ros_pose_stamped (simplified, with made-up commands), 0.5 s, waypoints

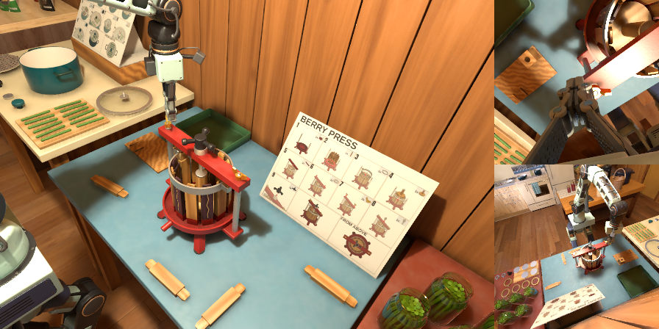R 520 78 280, -1 0 -100, -39 -92 0, 0. Base. Camera 79 -570 787, 58 48 -66, 68 -73 7
pose: {position: {x: 0.5204, y: 0.0783, z: 0.2804}, orientation: {x: 0.980, y: -0.198, z: -0.005, w: 0.001}}
gripper: {position: 0.0000}
base: {forward: 0.0000, left: 0.0000, turn_left: 0.000}

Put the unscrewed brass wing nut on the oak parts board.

pose: {position: {x: 0.5266, y: 0.0550, z: 0.2845}, orientation: {x: 0.980, y: -0.199, z: -0.005, w: 0.002}}
gripper: {position: 0.0457}
base: {forward: -0.0001, left: 0.0000, turn_left: 0.000}
